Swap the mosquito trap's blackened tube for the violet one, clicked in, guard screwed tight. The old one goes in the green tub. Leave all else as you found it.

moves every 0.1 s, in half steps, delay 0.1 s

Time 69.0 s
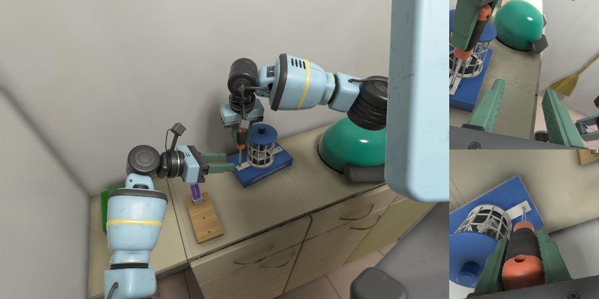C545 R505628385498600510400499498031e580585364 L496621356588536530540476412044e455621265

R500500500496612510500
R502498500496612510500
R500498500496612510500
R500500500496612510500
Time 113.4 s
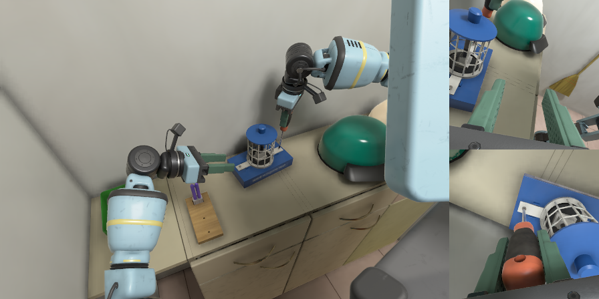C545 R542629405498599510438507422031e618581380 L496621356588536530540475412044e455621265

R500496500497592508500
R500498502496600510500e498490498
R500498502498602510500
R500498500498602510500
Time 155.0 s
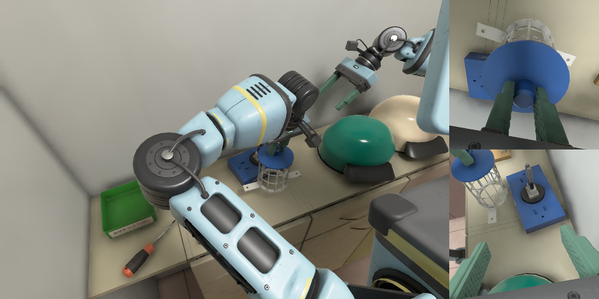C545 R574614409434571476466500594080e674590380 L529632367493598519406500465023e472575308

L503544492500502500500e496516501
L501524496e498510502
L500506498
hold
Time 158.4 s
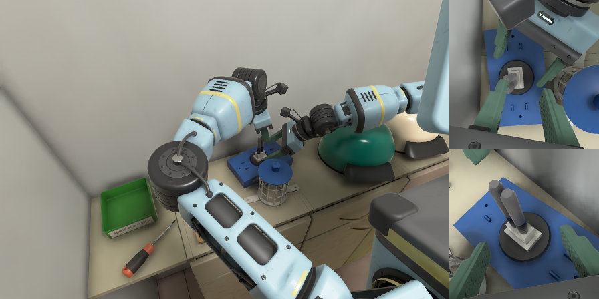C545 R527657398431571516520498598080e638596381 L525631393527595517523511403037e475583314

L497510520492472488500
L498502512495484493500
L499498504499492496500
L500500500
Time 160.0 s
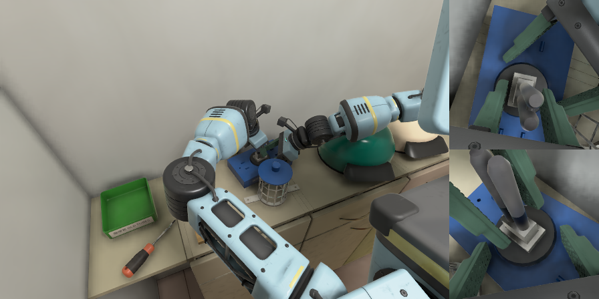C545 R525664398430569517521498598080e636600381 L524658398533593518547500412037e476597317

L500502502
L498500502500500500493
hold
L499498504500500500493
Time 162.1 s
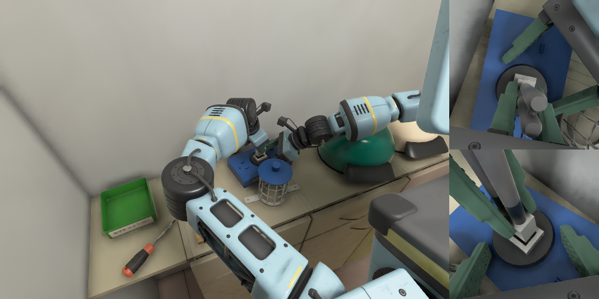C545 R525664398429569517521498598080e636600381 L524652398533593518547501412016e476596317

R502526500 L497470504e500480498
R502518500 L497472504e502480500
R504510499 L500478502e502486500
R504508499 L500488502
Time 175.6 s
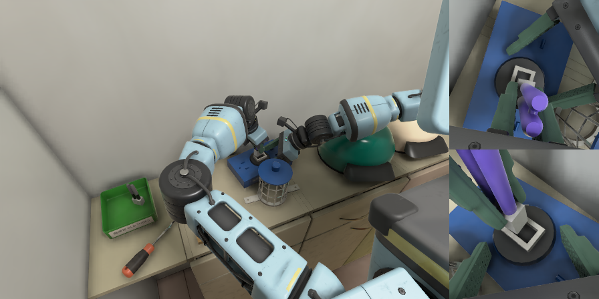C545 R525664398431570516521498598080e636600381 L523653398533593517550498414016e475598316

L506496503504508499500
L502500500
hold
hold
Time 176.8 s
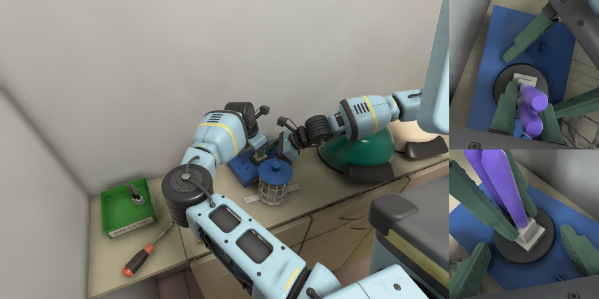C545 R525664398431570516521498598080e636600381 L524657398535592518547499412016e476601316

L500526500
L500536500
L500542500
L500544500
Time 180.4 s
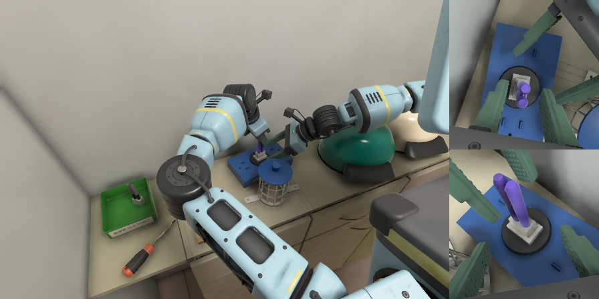C545 R530654397431571516521498598080e642594382 L524638397534592519542503409040e475590315

L507462461518556525500
L508480451519570532500e487476482
L509490445518578536500e489476482
L510494443516582537500e490480484
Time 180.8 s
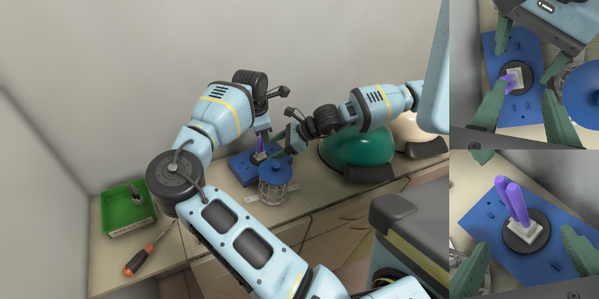C545 R530654397431571516521498598080e642594382 L525631389524595519503519402040e473586312

L512494441512584538500e494478487
L512498441508584538500
L509498449506576536500
L508510453503568531500
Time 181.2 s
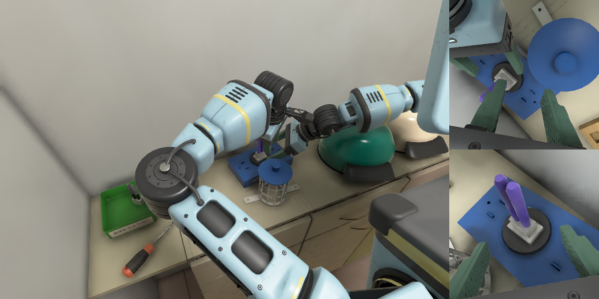C545 R530654397431571516521498598080e642593382 L528629375505598519433518428040e471581309

L507524461498556526500
L505532470497544520500e502500502
L505520481498530514500
L502502488499518508500
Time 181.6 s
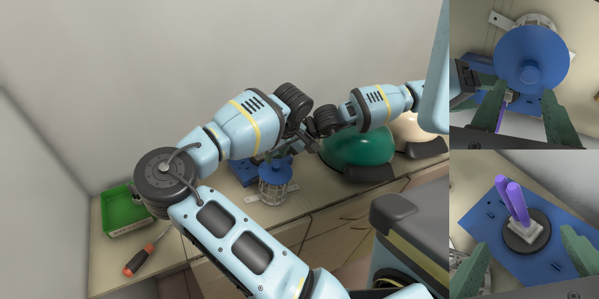C545 R530654397431571516521498598080e642594382 L529634367495598519408503460040e471580309

hold
hold
L500500500500500500500
hold
L500502500
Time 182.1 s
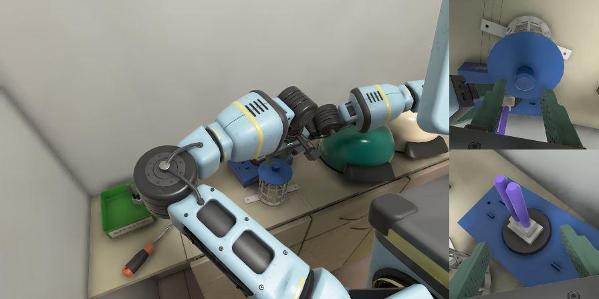C545 R530654397431571516521498598080e642593382 L529634366493598519406500465040e471580309

R500500500 L502508500
L502516500500502500500
L502526500
L500530498
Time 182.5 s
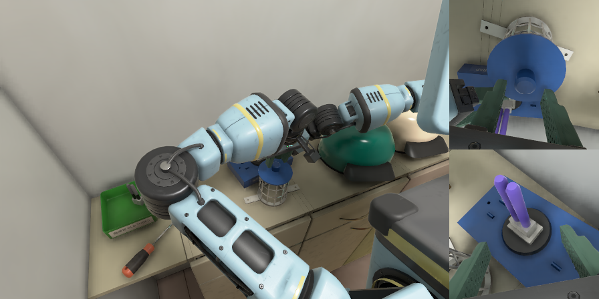C545 R530654397431571516521498598080e642593382 L530637366494598519406500466040e471582309

L498524498
L500514500
L500508500
hold
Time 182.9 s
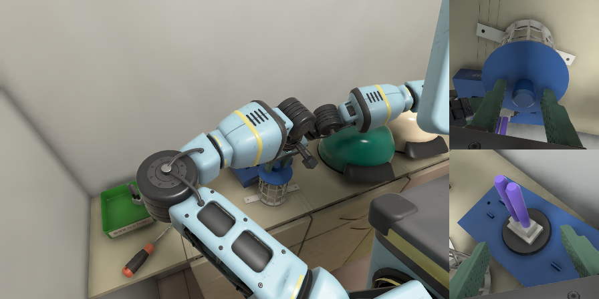C545 R530654397431571516521498598080e642593382 L530641366494598519406500466040e471584309

hold
L500500500500500500460
hold
hold
hold
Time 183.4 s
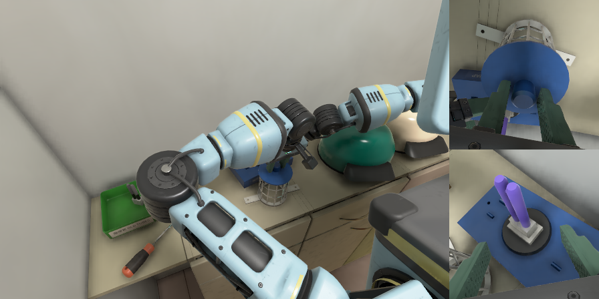C545 R530654397431571516521498598080e642593382 L530641366494598519406500466024e471584309

hold
hold
R509484497499498496466 L500484502
R521466495495494493500 L500466502
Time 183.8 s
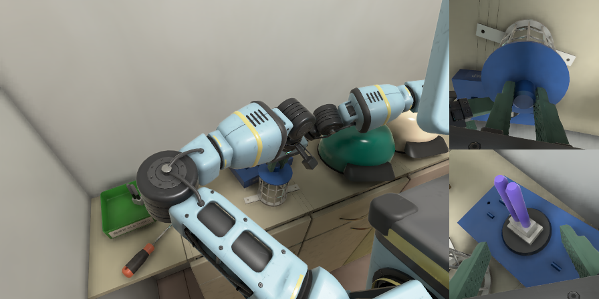C545 R530654397432571516521498598080e642593382 L530641366494598519406500466023e471584309

R536440492494490489500 L502440502500498500500
R547422486490488484500 L501422508e511458498
R552410482489486482500 L496410522500494500500e516452501
R554410481487484480500 L492408533500490500500e525454508
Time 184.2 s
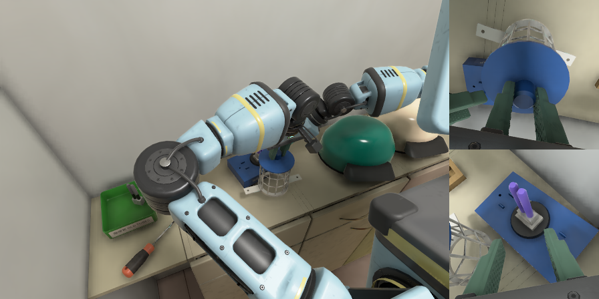C545 R538639395438578507514502599046e647586382 L530626368493598519406500465023e472578309

R556412483487482480500 L491408541500488500500
R555408485487482482500 L490408549500486500500
R556410483485484481500 L488420557500486500500
R556408483487484482500 L487432565502486500500
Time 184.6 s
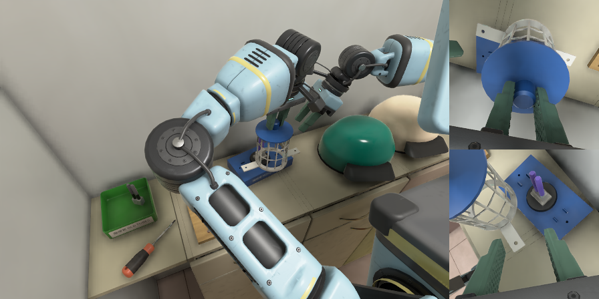C545 R551619391450586491502511599046e653577380 L527606378492598517410500456023e478569312

R553412485487484482500 L484448572502486500500
R551416484487486484500e498458486 L483468578502486502500e556484538
R540434489490488486500 L484504568502490502500e544498530
R528454492493492491500 L489540551502492500500
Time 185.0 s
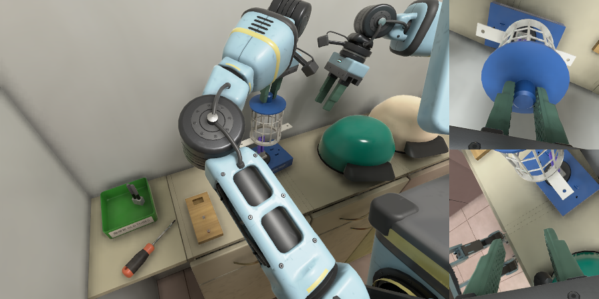C545 R563599387464590477493521597046e655567377 L524598395489598517416500446023e492564321

R513480496497496495500 L493576529
R502494498498498498500 L496598510
L498604500e475542502
L500596498
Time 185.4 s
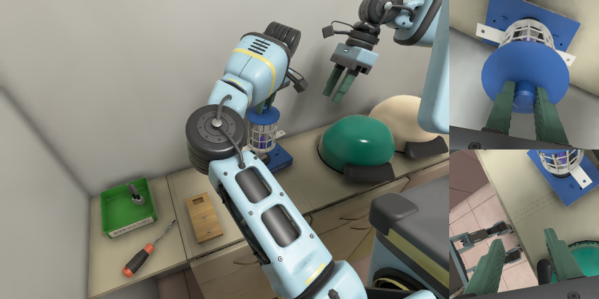C545 R565596386467591475491524597046e654566376 L523615399489598517417500445023e490572323

L500570500
L500542500
L500520500
L500506500
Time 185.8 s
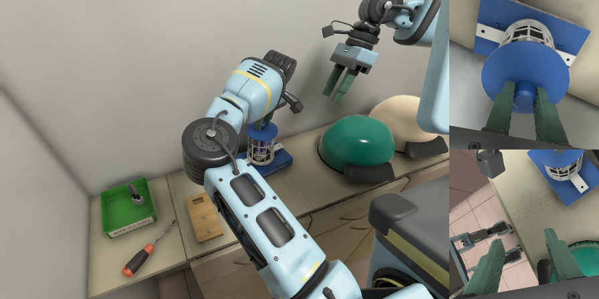C545 R565596386466591475491524597046e654566376 L523628399489598517417501445023e487579323

hold
hold
L500504498
L500510498
L498514500
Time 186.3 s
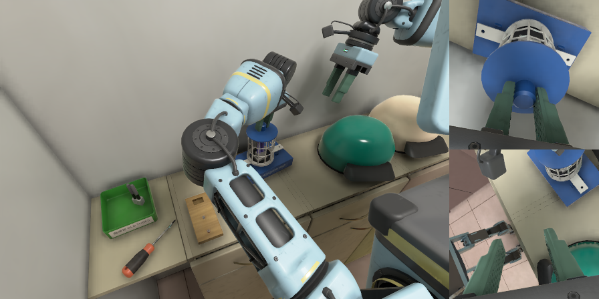C545 R565596386466591475491524597046e654566376 L523629398489598517417501445023e487579323

L498514500
L500510500
L500506500
hold
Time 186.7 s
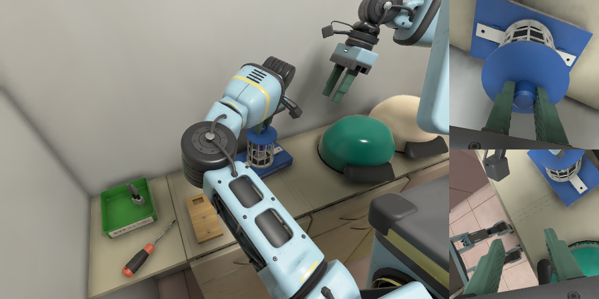C545 R565596386466591475491524597046e654566376 L523632398489598517417500445023e487580324

L500502500500500500510
hold
L500502500500500500518
hold
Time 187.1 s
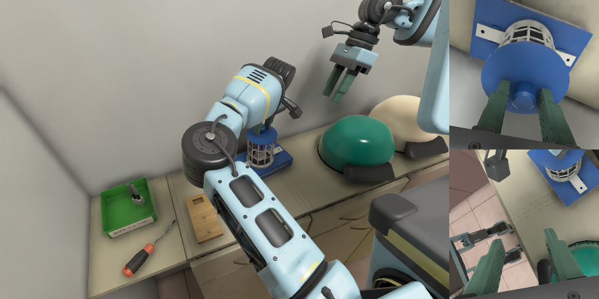C545 R565596386467591475491524597046e654566376 L523632398489598517417500445041e487581324

L500500500
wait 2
L500498500
L500492500
L500476500
L497464495498502500495
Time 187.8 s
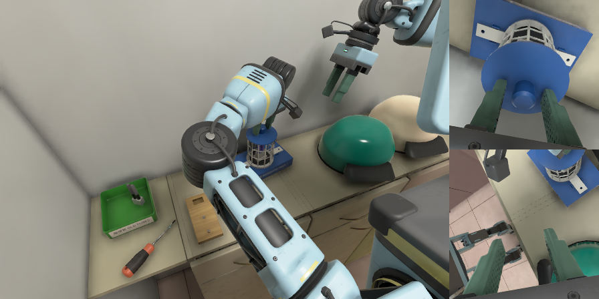C545 R565596386466591475491524597046e654566376 L523631398489598517417500445041e487580324

L485464481494504499500
L468474464490504496495
L450490445487506496500e456492462
L437510431483510495495e444500450
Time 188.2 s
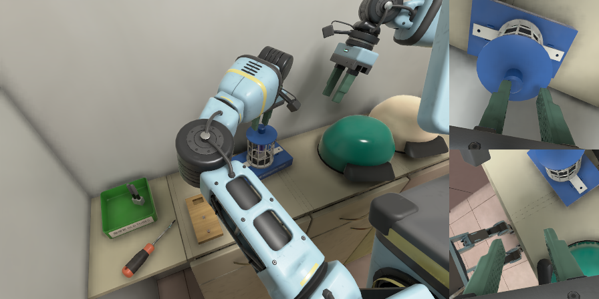C545 R565596386466591475491524597046e654566376 L518624393491599512415499447031e481577318

L435532428481512493500
L437550429481510493495
L437558431481510493500
L439558431481510493500
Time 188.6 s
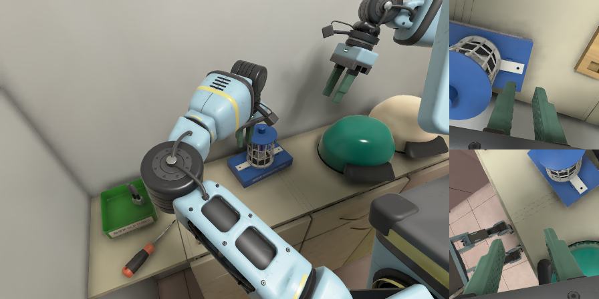C545 R565596386466591475491524597046e654566376 L504632377496600499411496454021e469583307

L439556429481510491500e458530448
R500500500 L439556429481512491500e462526447
L439556431481512491500e468526450
L438556433481510491500
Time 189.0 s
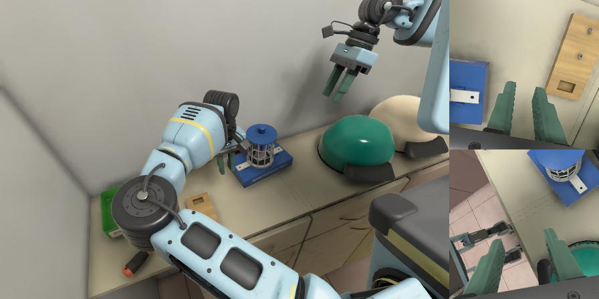C545 R565596386466591475491524597046e654566376 L490644361502599485407497463021e460590295

L444556438483508491500
L449560443485508493500
L457566452487508494500
L468564462491506494500
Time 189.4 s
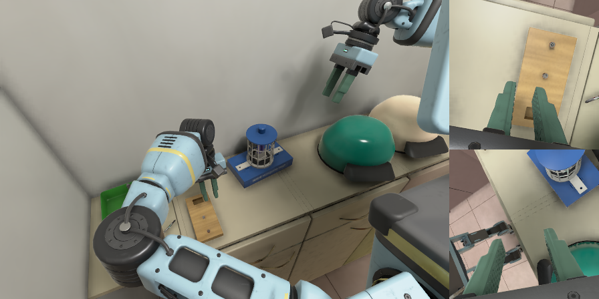C545 R565596386466591475491524597046e654566376 L478658348507596473405499469021e456596287

L478542476494504497500
L486516486496502499500
L495502495498500500500
L498502498
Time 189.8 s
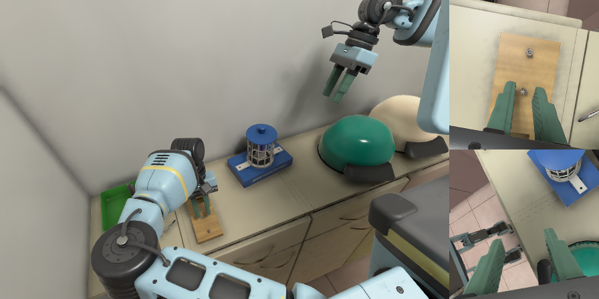C545 R565596386466591475491524597046e654566376 L474665343509595469404500472021e456599285

hold
L500500500
hold
L502504500
L502510500
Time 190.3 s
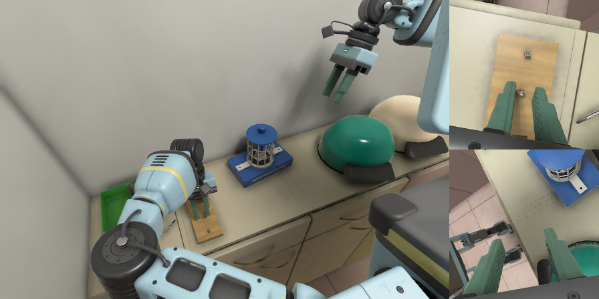C545 R565596386466591475491524597046e654566376 L474665343509594469404500472021e456599285

L500516500e501500504
L500518500e501500504
L500514500
L500510500
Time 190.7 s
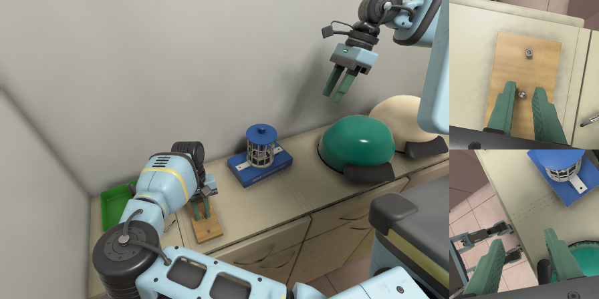C545 R565596386467591475491524597046e654566376 L474669343509594468404500472021e456600285

hold
hold
L500500500500500500495
hold
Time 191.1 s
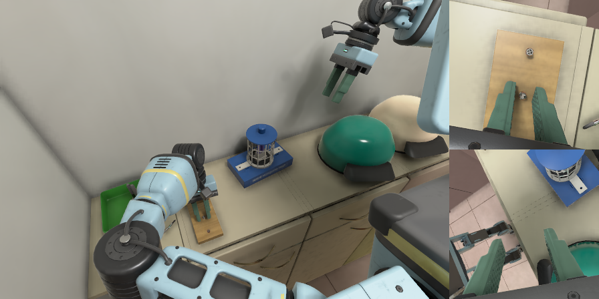C545 R565596386466591475491524597046e654566376 L474669343509594468404500472020e456600285

L500500500500500500495
hold
L500500500500500500497
hold
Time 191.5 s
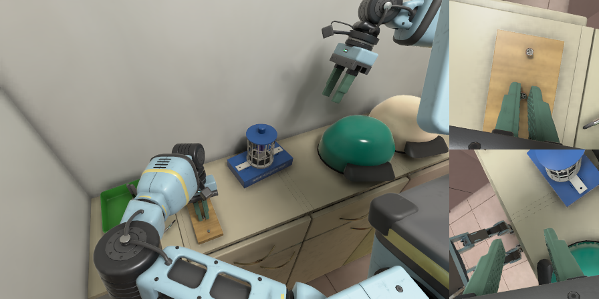C545 R565596386466591475491524597046e654566376 L474669343509594468404500472011e456600285

L500500500500500500497
hold
hold
R497482506500510500500 L500490500
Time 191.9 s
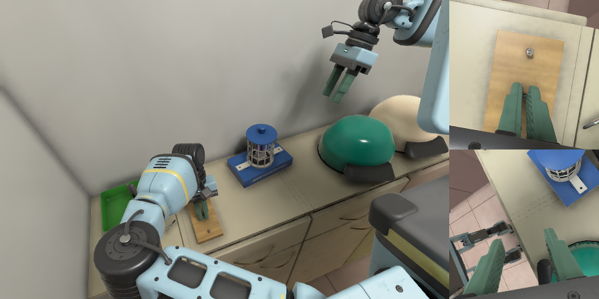C545 R565596386466591475491524597046e654566376 L474669343509594468404500472007e456600285

R496460512500522500500 L502478500
R493440517500532500500 L508464499500494502500
R492432521500538500500 L518456499501482508500
R493448515500528500500 L541456499501458518500
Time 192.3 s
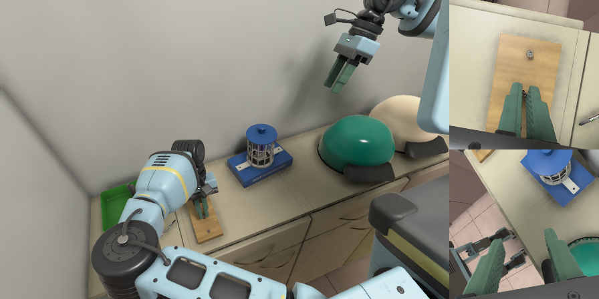C545 R564586389462591482510524597046e653559373 L475664343509595469405498468007e455597284

R497474508500514500500 L561462496502436527500e502476502
R499492504500506500500 L571468498503428529500e503476507
L573472498503424529500e506478513
L573476498506422527500e510482522
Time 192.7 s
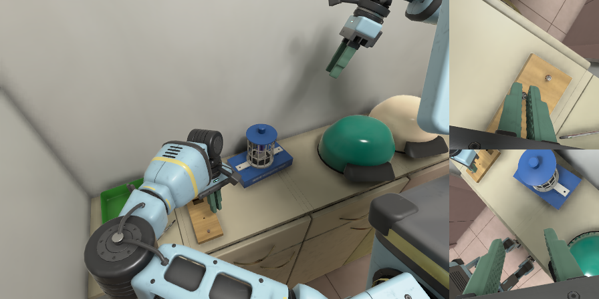C545 R563581391460591486520523595046e652557372 L489656342503596474432483429007e456593286

L574476504508422528500e513480529
R500500500 L573480510508420526500e520478540
L572484520510416524500e526478549
L572486530512414524500e533478556
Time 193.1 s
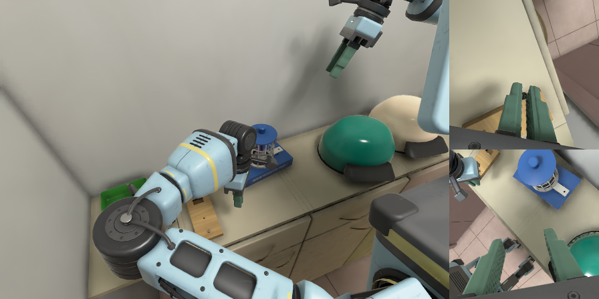C545 R563581391461591486520523595046e652557372 L503651343498598479480479404007e459589292

L573490539512412524500e544476566
L571494550516408523500
L569498558519406521500
L570498565521406520500
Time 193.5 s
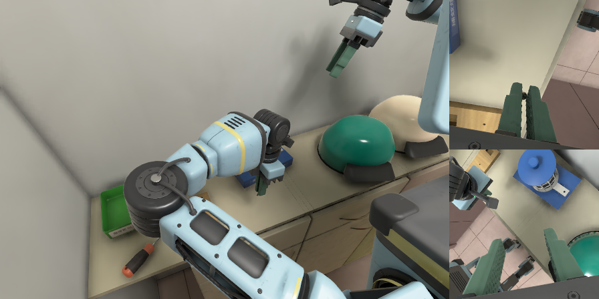C545 R563581391460591486520523595046e652557372 L521649353490599487555494417007e471583310

L572500569523404520500e574480569
L567502572525400518500e582480567
L562502577528398515500e581488558
L551504584530400513500e579496550
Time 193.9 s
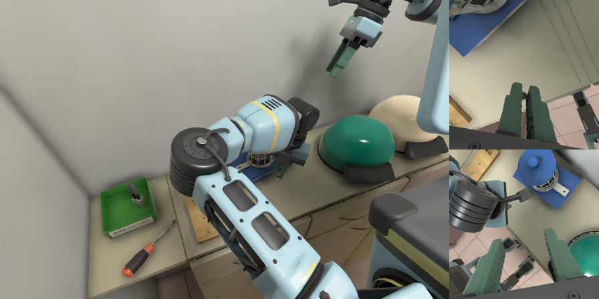C545 R563581391461591486520523595046e652557372 L534649367483598493594514468007e484580322

L538508589533400512500e580502546
L525510595535400510500e577508539
L514512598535402508500e574514533
L503518592536410506500
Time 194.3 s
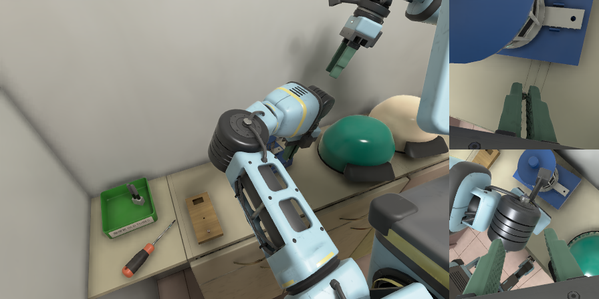C545 R563581391461591486520523595046e652557372 L544651389475597502582520554007e506581334

L492528582534420504500
L481540562528434501500
L479542543522450500500
L485526530516468501500
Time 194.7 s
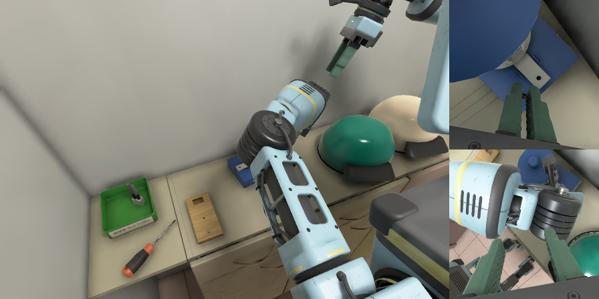C545 R563581391460591486520523595046e652557372 L543656404471595507544506590007e515587338

L495508519510482502500
L501502508
hold
hold
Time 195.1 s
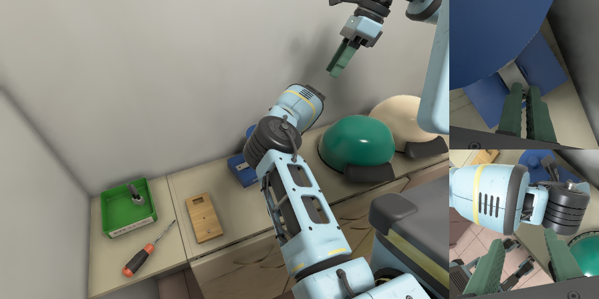C545 R563580391460591486520523595046e652557372 L541660408469594510528499596007e518591339

hold
hold
L500500500498500500500
L500504500
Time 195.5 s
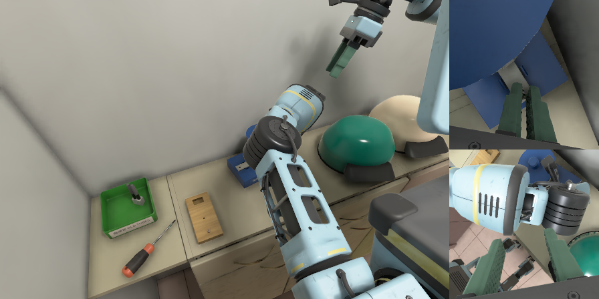C545 R563581391460591486520523595046e652557372 L541660408469594510528499596007e518591339

L500508500498500500500
L500510500498500502500
L500510500
L500510500
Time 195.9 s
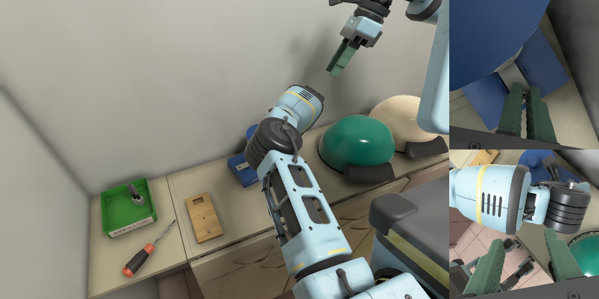C545 R563581391460591486520523595046e652557372 L541662408468595508528501596007e519593339

L500508500
L500506500
hold
hold
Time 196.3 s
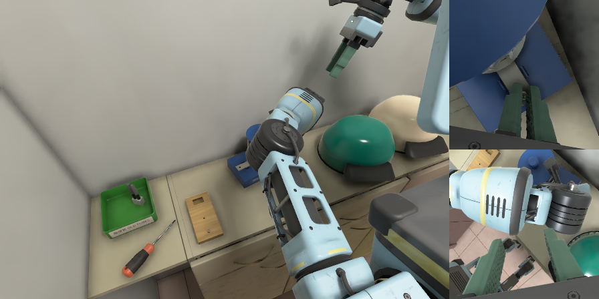C545 R563581391460591486520523595046e652557372 L541663408468594508528501596007e519593339

L500500500500500500513
hold
hold
hold
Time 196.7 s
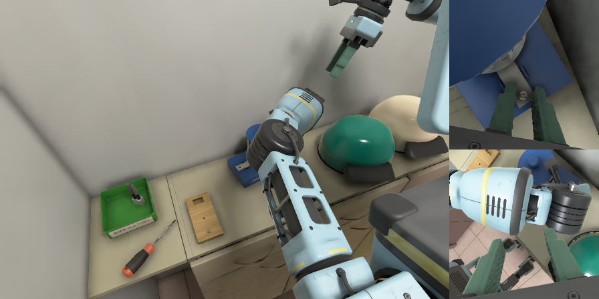C545 R563581391460591486520523595046e652557372 L541663408468594508528501596020e519593339

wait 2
L504492503e508490501
L508482503
L514470498496508499500
L516464489492518499500
